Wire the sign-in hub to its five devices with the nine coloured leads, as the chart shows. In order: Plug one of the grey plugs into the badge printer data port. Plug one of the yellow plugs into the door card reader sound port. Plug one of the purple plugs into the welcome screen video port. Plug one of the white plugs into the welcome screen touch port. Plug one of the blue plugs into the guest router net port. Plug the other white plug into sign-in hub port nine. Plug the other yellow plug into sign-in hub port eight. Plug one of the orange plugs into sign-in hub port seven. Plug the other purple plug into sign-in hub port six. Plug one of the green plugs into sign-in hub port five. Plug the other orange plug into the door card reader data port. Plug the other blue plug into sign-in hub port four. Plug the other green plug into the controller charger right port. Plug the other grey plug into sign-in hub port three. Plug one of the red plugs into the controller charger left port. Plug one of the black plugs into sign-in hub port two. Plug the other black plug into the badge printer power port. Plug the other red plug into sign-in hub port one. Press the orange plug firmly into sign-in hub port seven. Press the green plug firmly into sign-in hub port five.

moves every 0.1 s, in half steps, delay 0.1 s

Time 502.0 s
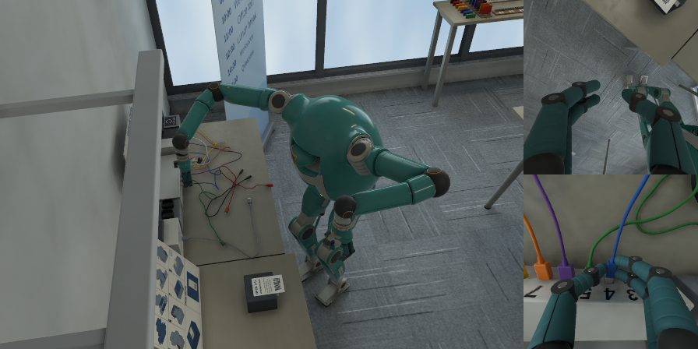C543 R395882640496600492529493405009t500487645i512513646m488513647e436802706 L551836502497600504438495578030t500524645i512477646m488477646e626771517

R490498500t500510496i500493498
R487498501t500512495i500492497m500490496
R484498499t500513494i500490497m500488496
R484500499t500514493i500490496m500488495
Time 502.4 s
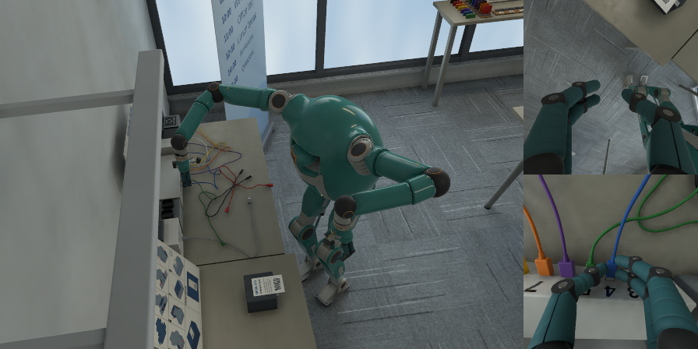C543 R394882640496600494530495405008t500488645i512514646m488513647e435803705 L552836502497600504438495578030t500524645i512477646m488477646e626771517

R481498499
R478498500501500503500i500489496e495494489
hold
hold
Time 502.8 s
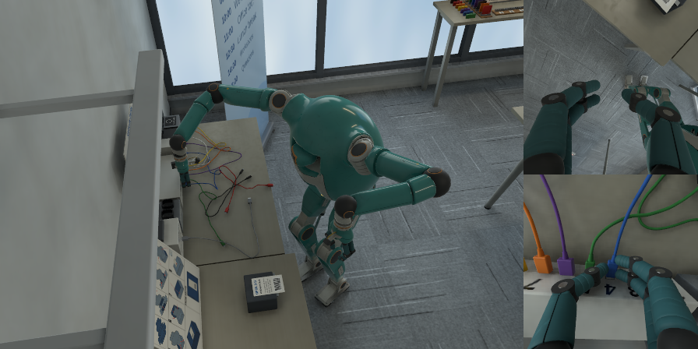C543 R393882640497600494531496405008t500488645i512514646m488513647e435803703 L552836502497600504438495578030t500524645i512477646m488477646e626771517

hold
hold
hold
R483498500499500504500
R480498501498498506500
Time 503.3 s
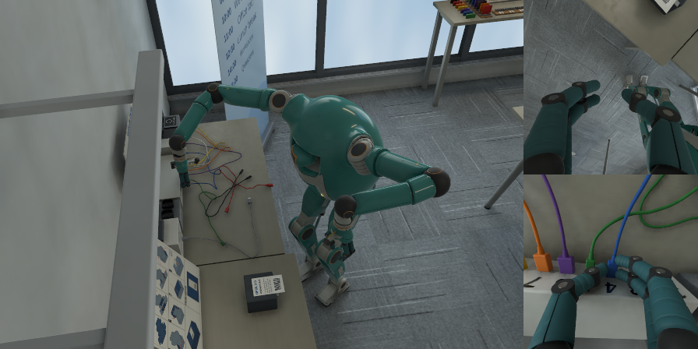C543 R393882640497600494531496405008t500489645i512514646m488513647e435802703 L552836502497600504438495578030t500524645i512477646m488477646e626771517

hold
hold
hold
hold
hold
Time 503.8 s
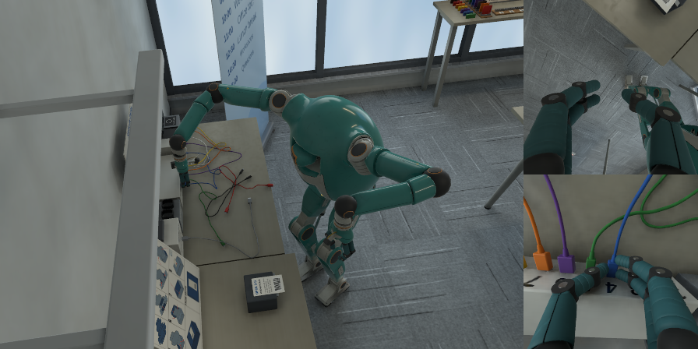C543 R392882640496600494532496405008t500489644i512514646m488514647e435802704 L552836502497600504438495578030t500524645i512477646m488477646e626771517

R491498499t500511495i500490497m500489496
R500498500t500503498i500496499m500495498
R500498500t500495500i500502500m500502499
Rt500492501i500505501m500505500
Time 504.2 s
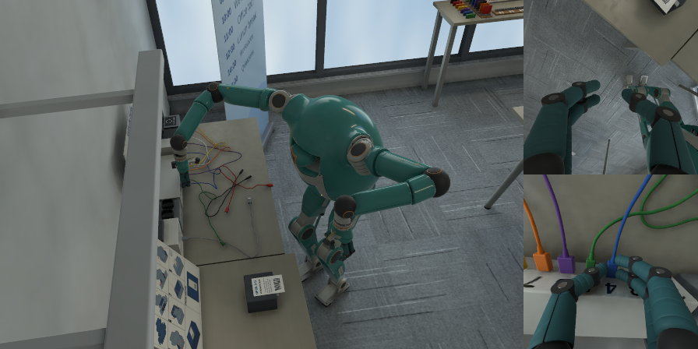C543 R393882640494600494532496405009t500488645i512514646m488514647e435802704 L551836502497600504438495578030t500524645i512477646m488477646e626771517

R498498499t500492501m500505500
R501498498t500493501i500504500
R504494501t500494501i500502500m500501500
R507482500500498500500t500493501i500502500m500502500
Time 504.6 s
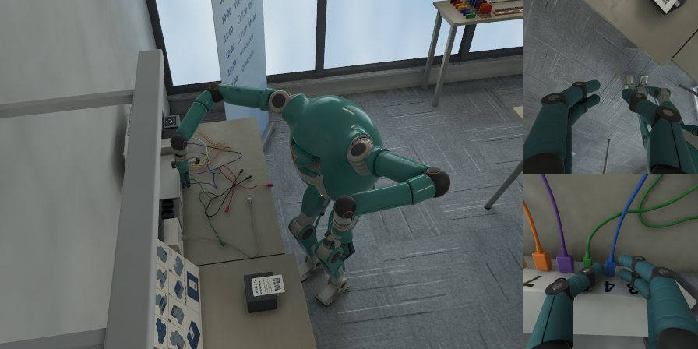C543 R393881639494600493532496405020t500482645i512519647m488519647e435802704 L551836502497600504438495578030t500524645i512477646m488477646e626771517

R520462492500496500500i500501500m500501500
R536448476500490500500t500497501
R546450444501474498500t500502500
R551462416499456497500
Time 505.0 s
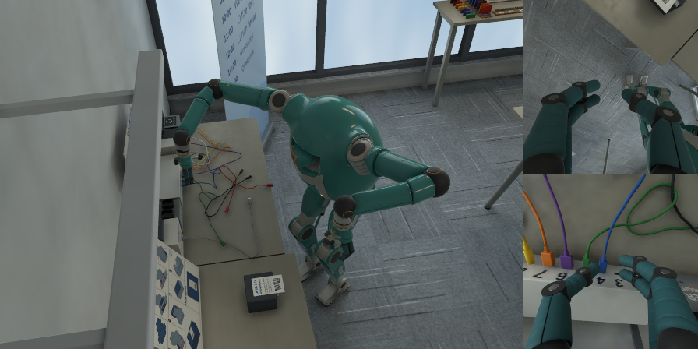C543 R399873636494600493538496407027t500476646i512520647m488520647e436798706 L551836502497600504438495578030t500524645i512477646m488477646e626771517

R555478400501444496500
R554490398502438497500
R553496396501430498500e480518413
R552500397501426498500
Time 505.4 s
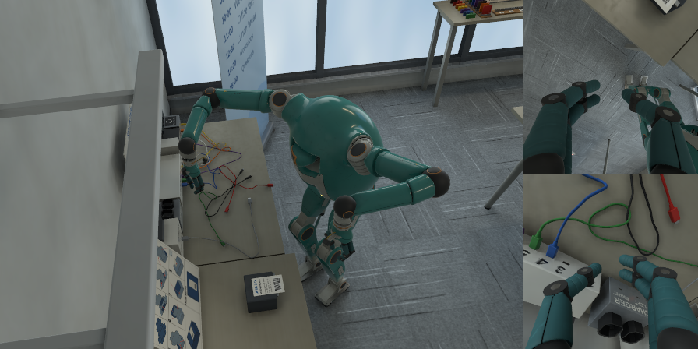C543 R411868614499600493574496432024t500478646i512520647m488520647e431802693 L551836502497600504438495578030t500524645i512477646m488477646e626771517

R555500397502424497500
R556502395502422497500
R555502397501422498500
R555502397501426498500
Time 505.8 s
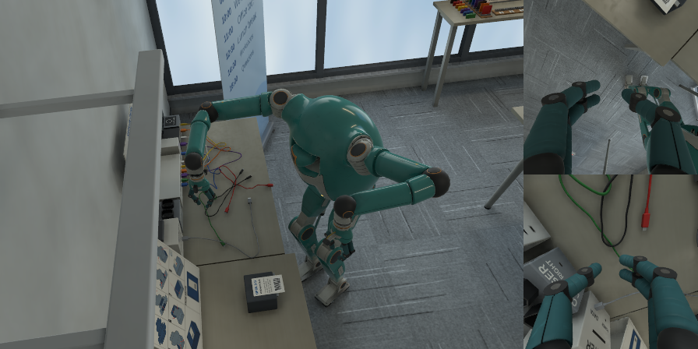C543 R423868591503600496599496484024t500478646i512520647m488520647e429806672 L551836502497600504438495578030t500524645i512477646m488477646e626772517

R556508395500430500500e522506391
R555518400500436500500
R549528412500448500500
R540540428500458500500
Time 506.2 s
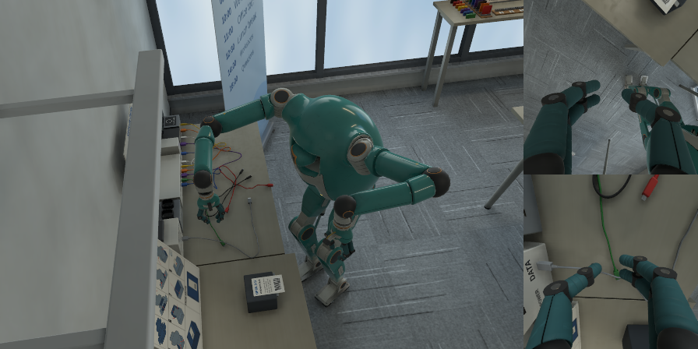C543 R435871569504600499594497534024t500478646i512520647m488520647e433808648 L551836502497600504438495578030t500524645i512477646m488477646e626771517

R527536451499472502500
R519528469499484502500
R507514486
R502506497
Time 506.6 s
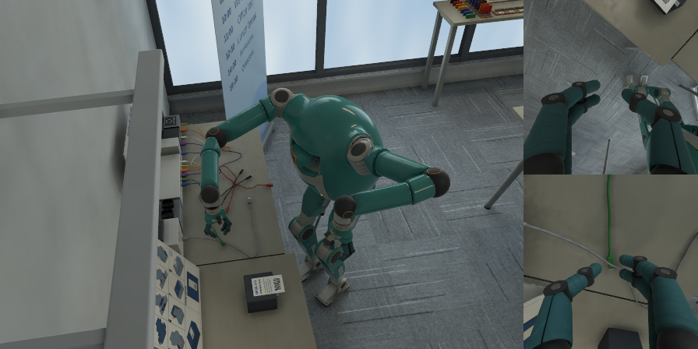C543 R440878559503600500586497551024t500478646i512520647m488520647e440812635 L551836502497600504438495578030t500524645i512477646m488477646e626771517

hold
hold
hold
R490524515501494498500t500502500i500498500m500498500
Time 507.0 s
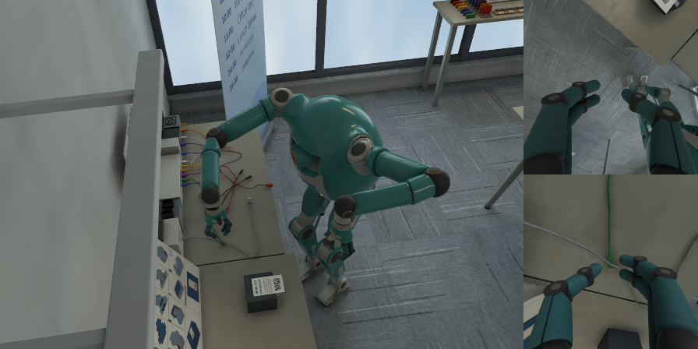C543 R440878559503600500586498551024t500478646i512520647m488520647e440813634 L551836502497600504438495578030t500524645i512477646m488477646e626771517

R481546528501490498500t500506498i500496499m500496499
R484550523t500502500i500498500m500499500
R494540508
R505524489500498500500i500501500
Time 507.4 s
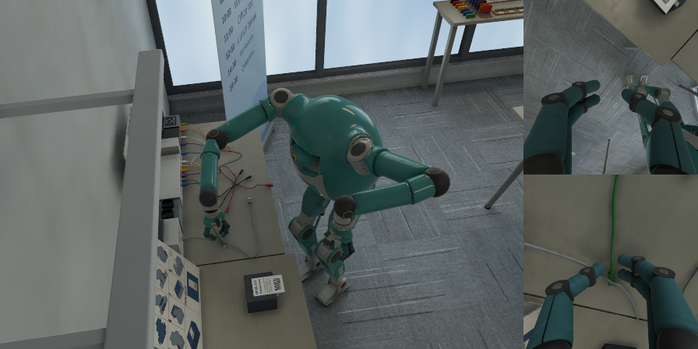C543 R437887563504600500584497555019t500482645i512517646m488518646e439817637 L551836502497600504438495578030t500524645i512477646m488477646e626771517

R513510478
R518502471
R518502471
R517502473
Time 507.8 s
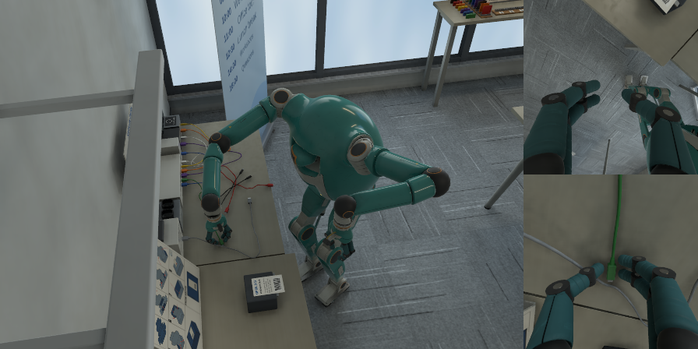C543 R440889558504600500583497555019t500482645i512518646m488518647e442819633 L551836502497600504438495578030t500524645i512477646m488477646e626771517

R515502474t500498501
R507504490
R498504506e493494510
R491504516t500498501
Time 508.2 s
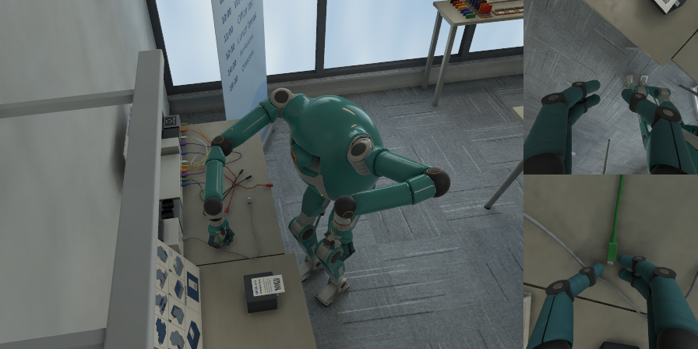C543 R442889555504600500583497556020t500482645i512518646m488518647e445819629 L552836502497600504438495578030t500524645i512477646m488477646e626771517

R490506518
R494508513t500497501
R497512508
hold
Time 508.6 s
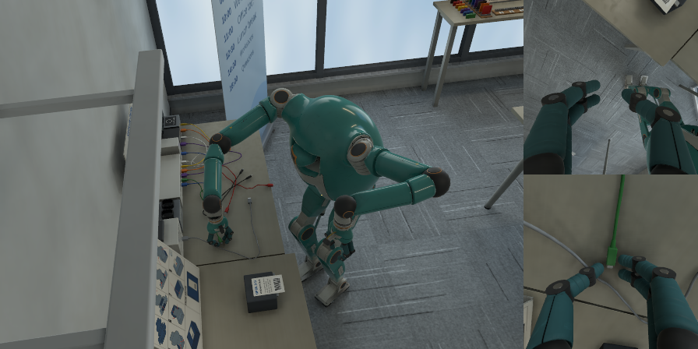C543 R441889557503600499583497556020t500482645i512518646m488518647e443818631 L552836502497600504438495578030t500524645i512477646m488477646e626771517

hold
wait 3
R492504512501508498500t500495502i500501500m500501500
R486498520500512500500
R486498524500514500500
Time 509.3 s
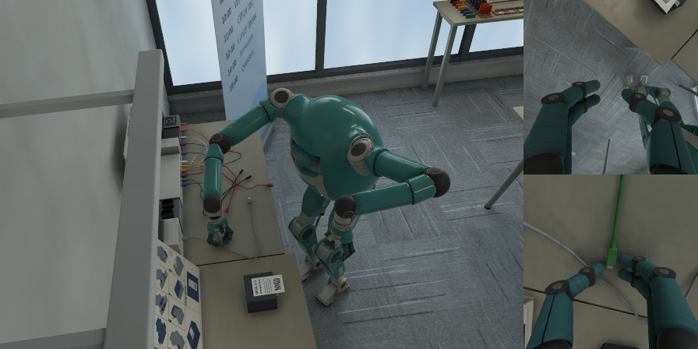C543 R441889557503600499584498554020t500481645i512518646m488518647e442818632 L552836502497600504438495578030t500524645i512477646m488477646e626772517

R490500522500514500500t500497501
R494504513t500498500
R498506503t500499500
hold
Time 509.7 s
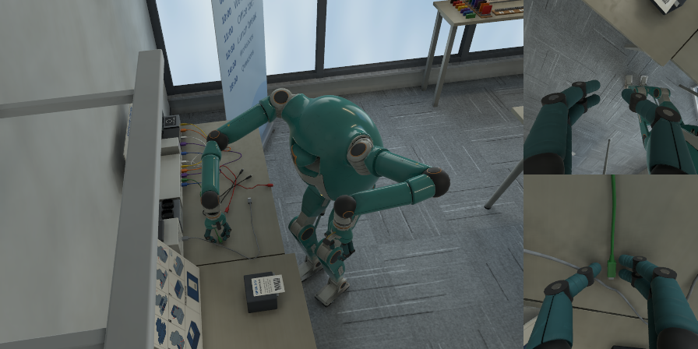C543 R438888562503600498588498547024t500478646i512519646m488519647e440818637 L551836502497600504438495578030t500524645i512477646m488477646e626771517

R502506501t500499500
Rt500500499
Rt500501500
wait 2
Rt500501500
Rt500505500i500496500m500496500
Rt500506500m500495500
R502504501i500496500m500495500
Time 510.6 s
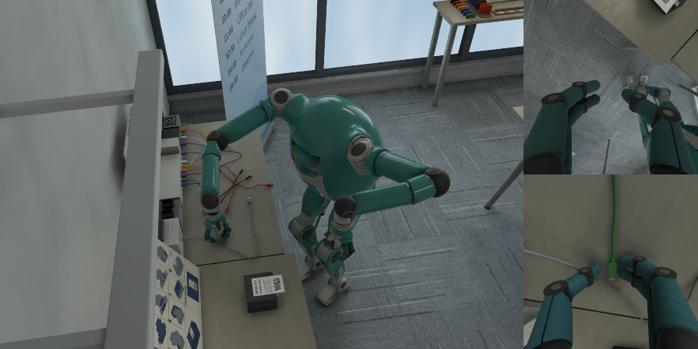C543 R438889561503600498588499547022t500479646i512519646m488518647e440818637 L551836502497600504438495578030t500524645i512477646m488477646e626771517

Rt500505500i500496500m500495500
Rt500505500i500496500m500495500
Rt500505500i500496500m500495500
Rt500501500i500495500m500499500
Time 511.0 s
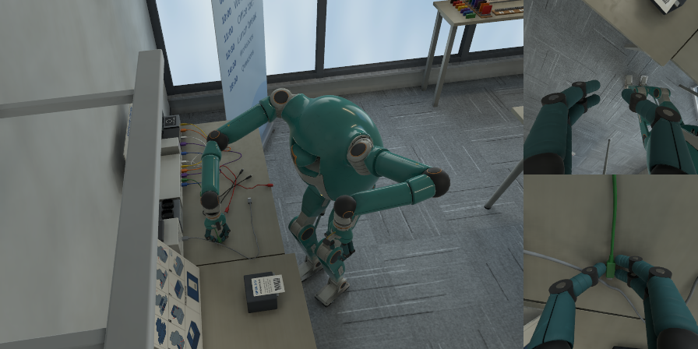C543 R438889561503600498588498547011t500485646i512514646m488512647e440818637 L551836502497600504438495578030t500524645i512477646m488477646e626771517

Rt500503499i500499500m500498499
Rt500507497i500496498m500494498
Rt500511496i500493497m500491497
Rt500512496
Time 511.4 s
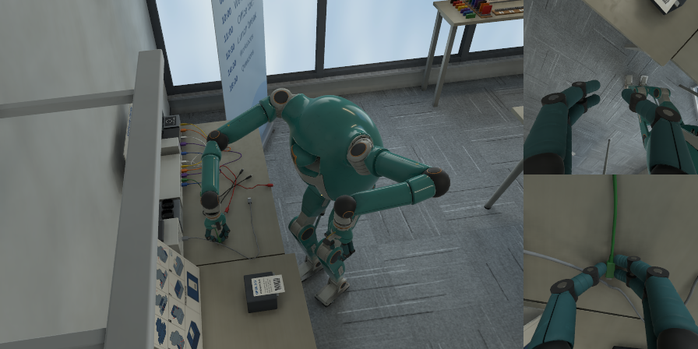C543 R438889562503600498588498547009t500486646i512512647m488511647e440818637 L551836502497600504438495578030t500524645i512477646m488477646e626771517

Rt500511496
hold
hold
R502500501
R502486501
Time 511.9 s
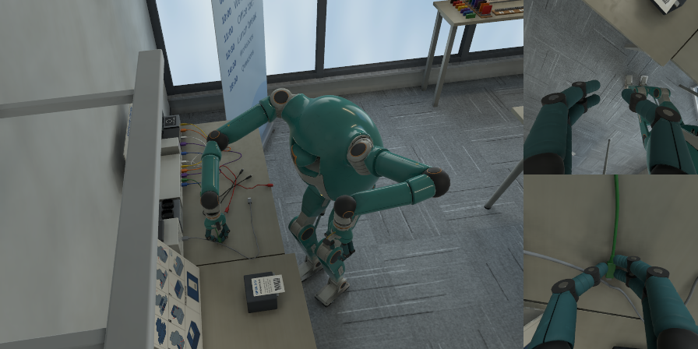C543 R438889562503600499588498547007t500487645i512512646m488511647e440818637 L551836502497600504438495578030t500524645i512477646m488477646e626771517

R499468502t500508497i500494498m500492497
R497460505t500507497i500495498m500493497
R495466511
R496480509
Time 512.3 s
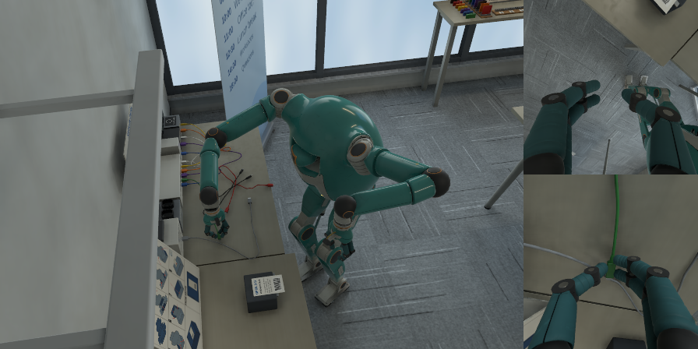C543 R438882563503600499588498547007t500487646i512512646m488511647e438815638 L551836502497600504438495578030t500524645i512477646m488477646e626771517

Rm500494498
R500500500
hold
hold
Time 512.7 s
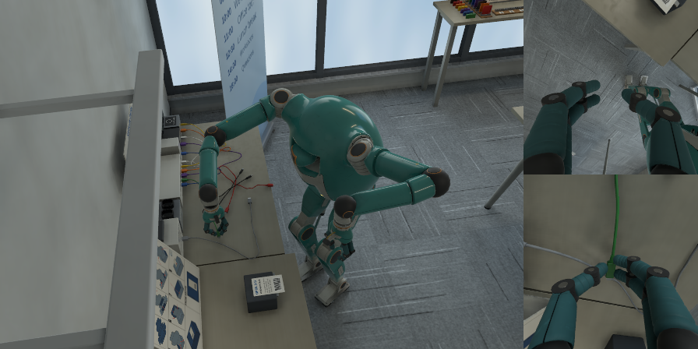C543 R437881563503600499588498547007t500487646i512512646m488511647e438814639 L551836502497600504438495578030t500524645i512477646m488477646e626771517

hold
R490498510498520499500
R480494522495542497500
R468492536491560496500
R462492544488574499500e474494572
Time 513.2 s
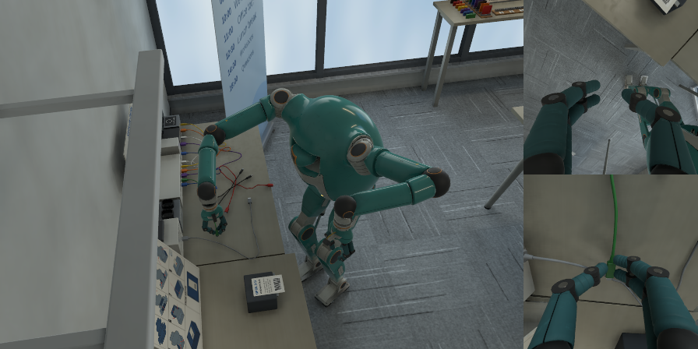C543 R435880566504600496594497533007t500487645i512512646m488511647e436814643 L551836502497600504438495578030t500524645i512477646m488477646e626771517

R461494549492580502500
R462494551496580499500
R461496553498580499500t500509497i500494498m500492497
R461496553500580500500t500510496i500493497
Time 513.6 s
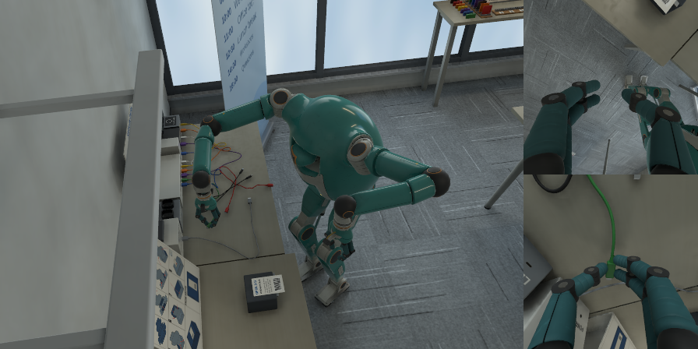C543 R427878576501599488597496476007t500487645i512512646m488511647e432814658 L551836502497600504438495578030t500524645i512477646m488477646e626771517

R461500553501578498500m500491496
R459502552502574497500
R457502548505568493500
R455504547507562490500t500507497i500495498m500494498e497492522
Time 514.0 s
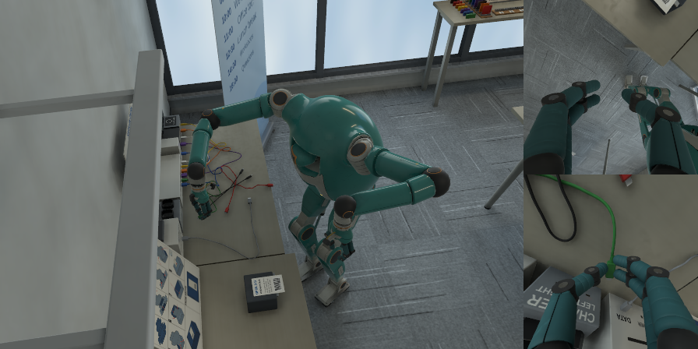C543 R418878587496599488568494427007t500488646i512511646m488511647e430813669 L551836502497600504438495578030t500524645i512477646m488477646e626771517

R455508540505552489500
R454510531502540490500
R459510518502524494500
R467512506
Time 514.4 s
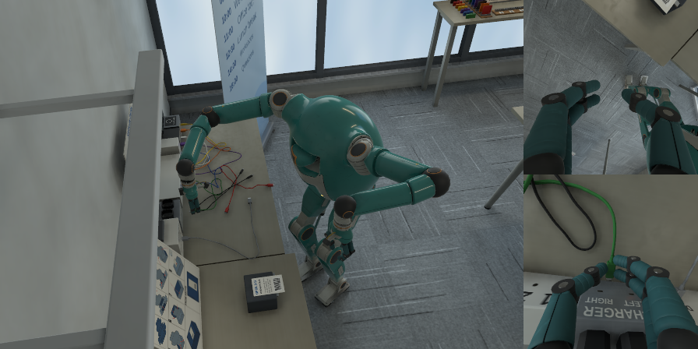C543 R408879596501600492533492406007t500487646i512512646m488511647e430813673 L551836502497600504438495578030t500524645i512477646m488477646e626771517

R481508499
hold
R500500500
hold
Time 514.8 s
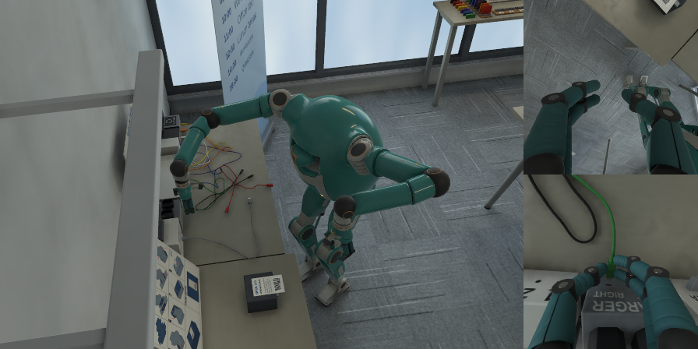C543 R403881597502600493529492405007t500487646i512512646m488511647e430814671 L551836502497600504438495578030t500524645i512477646m488477646e626771517

hold
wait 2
R493502500499502502500
R488504499
hold
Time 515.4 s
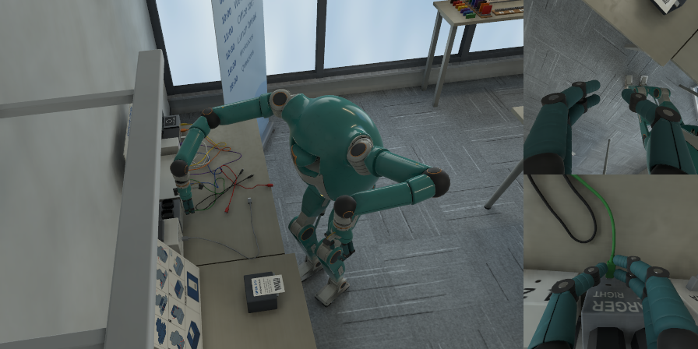C543 R403881597501600492529492405007t500487646i512512646m488511647e430814671 L551836502497600504438495578030t500524645i512477646m488477646e626771517

R497500501
hold
R500500500
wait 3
R499496497t500510496i500493498m500491497
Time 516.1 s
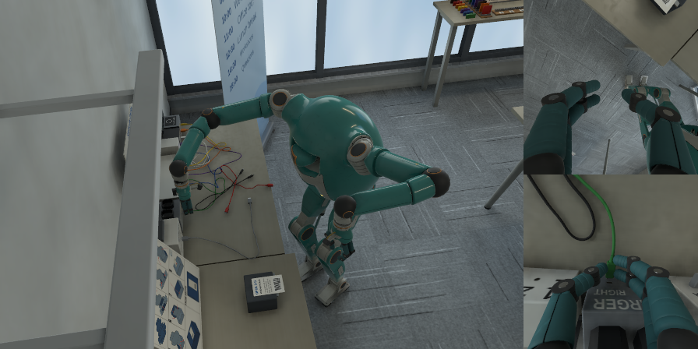C543 R402882597501600492529492404007t500487646i512512646m488511647e430814671 L551836502497600504438495578030t500524645i512477646m488477646e626771517

R499492497t500511495i500492497m500490496
R497496498
R496502499
R494504498
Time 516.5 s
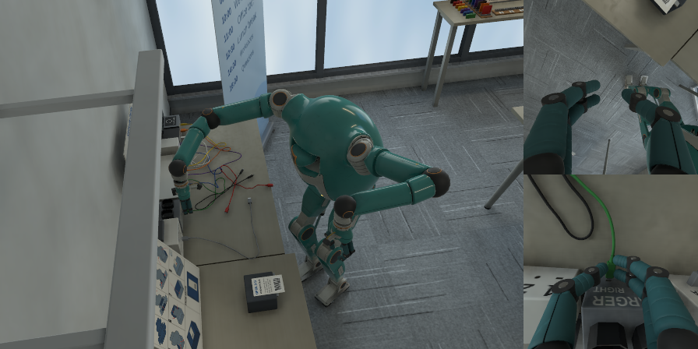C543 R401881597501600492529492405006t500488645i512511646m488511647e430814670 L551836502497600504438495578030t500524645i512477646m488477646e626771517

R494504498
R493502500
R493500500
R491498499t500512495i500491497m500489496
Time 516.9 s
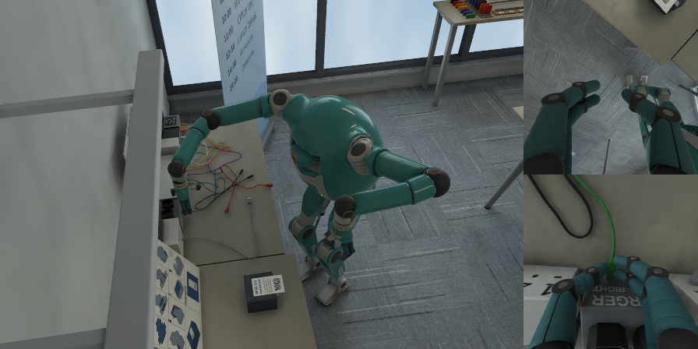C543 R400881597501600492529492405006t500488645i512511646m488511647e430814670 L552836502497600504438495578030t500524645i512477646m488477646e626771517

R488496499t500514494i500490496m500488495
R486498500t500515493i500489495m500487494
R481498499
R477498498
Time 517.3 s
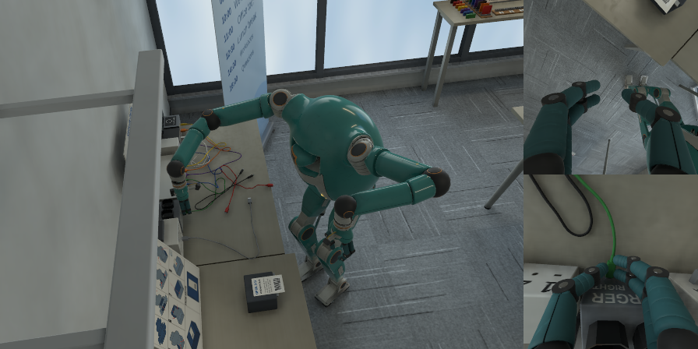C543 R400881596502600492529492405006t500488645i512512646m488511647e430814669 L552836502497600504438495578030t500524645i512477646m488477646e626771517

R477498498
R480498498
R481498499498502503500
hold
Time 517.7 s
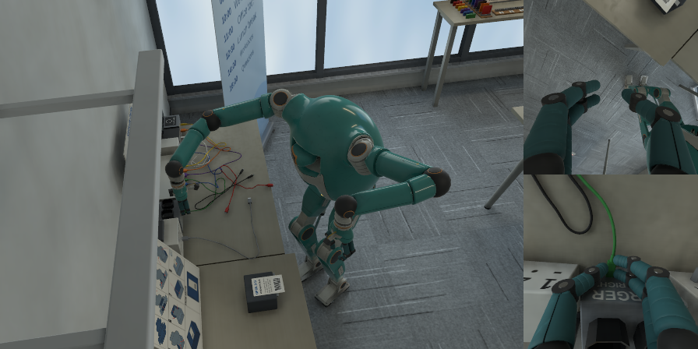C543 R399881596502600493529492405006t500488645i512512646m488511647e430814668 L552836502496600504438495578030t500524645i512477646m488477646e626771517

hold
hold
R490498500t500513494i500490496m500489495
R499498502t500505497i500496498m500496497
R500498500t500496500i500503500m500504499
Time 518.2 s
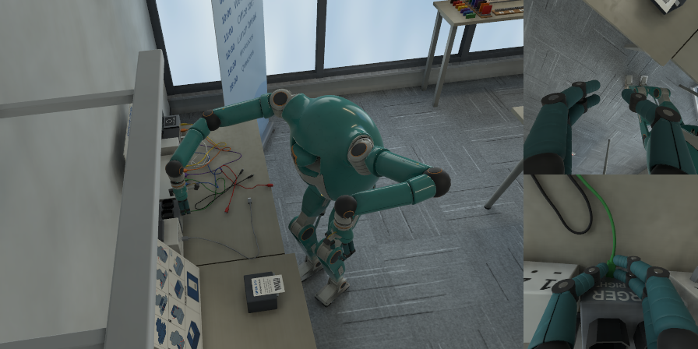C543 R399881596502600492529492405006t500488645i512512646m488511647e430814668 L552836502497600504438495578030t500524645i512477646m488477646e626771517

Rt500493501i500506501m500506500
Rt500493501i500506501m500506501
R500498500t500496500i500505500m500504500
R503494502t500499500i500502500
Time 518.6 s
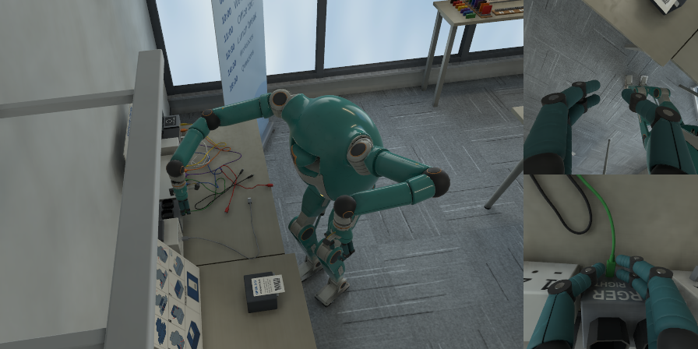C543 R399881596501600492529492404017t500482646i512516647m488516647e430814669 L551836502497600504438495578030t500524645i512477646m488477646e626771517

R508484503t500497500i500503500m500504500
R522466503500502500500
R540454509500510500500
R562454516502528501500m500501500e495470538
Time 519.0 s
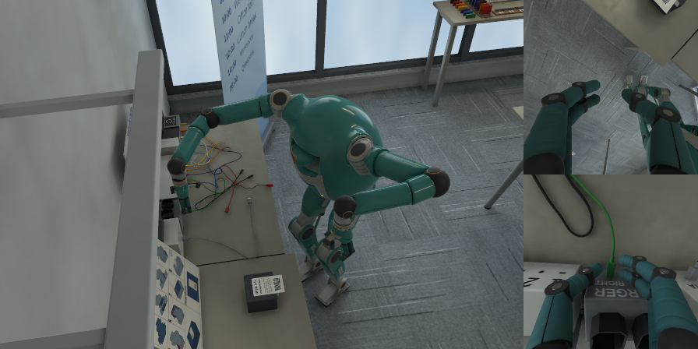C543 R401877597501600492528492404024t500479646i512520647m488520647e430812671 L551836502497600504438495578030t500524645i512477646m488477646e626772517

R580464521503546502500
R593476523503562502500
R601486526504574501500
R601494526503580499500
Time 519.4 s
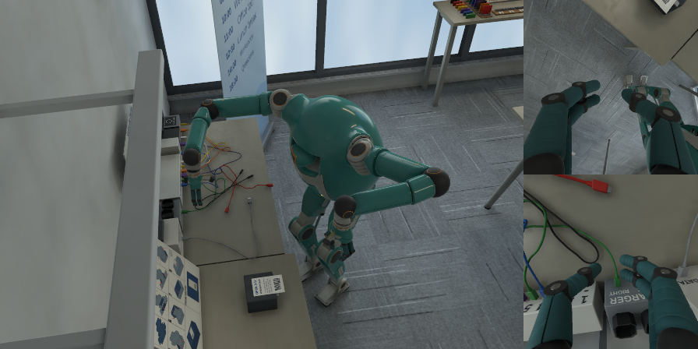C543 R418869601497600493496493400025t500478646i512521647m488521647e429807680 L551836502497600504438495578030t500524645i512477646m488477646e626771517

R597498526502582501500
R592500525503582499500
R592502525503582499500
R595510525503580499500e502516487
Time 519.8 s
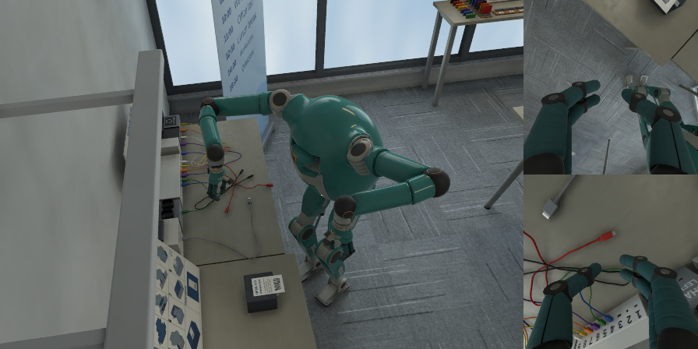C543 R440868607495600497440494420026t500478646i512521647m488521647e430808683 L551836502497600504438495578030t500524645i512477646m488477646e626771517

R598518524503578499500e501522481
R587528522501566498500
R572538519501552498500
R551534514500534500500
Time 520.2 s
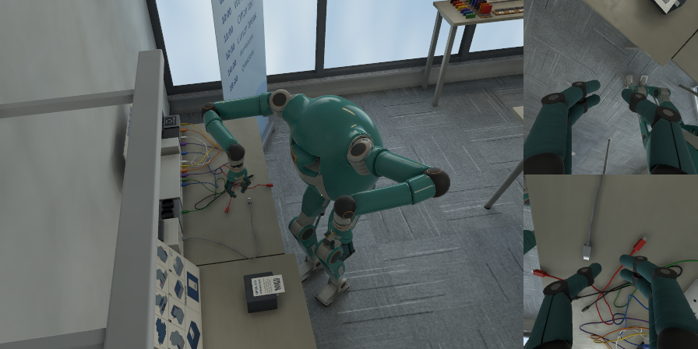C543 R461872612496600501407497464026t500478646i512521647m488521647e430814680 L551836502497600504438495578030t500524645i512477646m488477646e626772517

R533526508500520500500
R514516505
hold
R500500500
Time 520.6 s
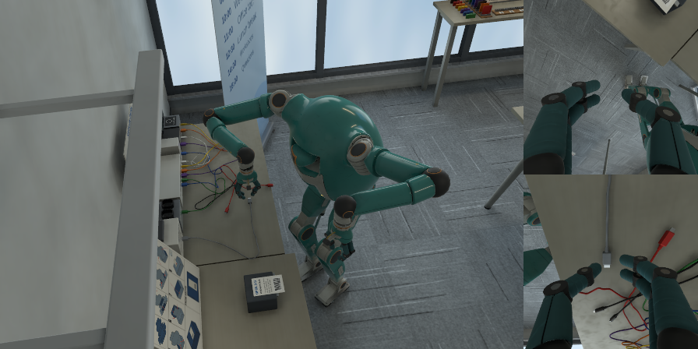C543 R468878614497600501402497481026t500478646i512521647m488521647e431820678 L551836502497600504438495578030t500524645i512477646m488477646e626771517

hold
hold
hold
R506528499501498498500
R512556501501496498500
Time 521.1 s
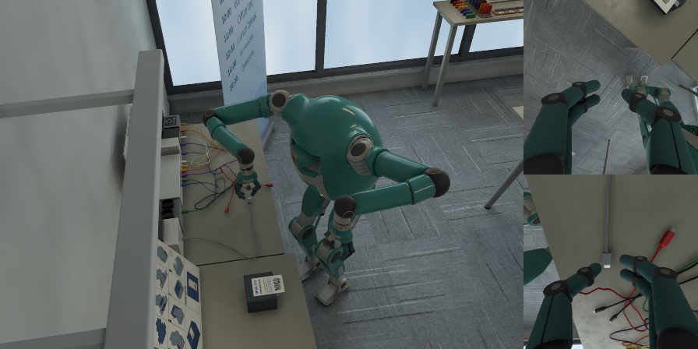C543 R468879614497600501402497481026t500478646i512521647m488521647e431820678 L551836502497600504438495578030t500524645i512477646m488477646e626771517

R509558501
R502542501
R502524501
hold
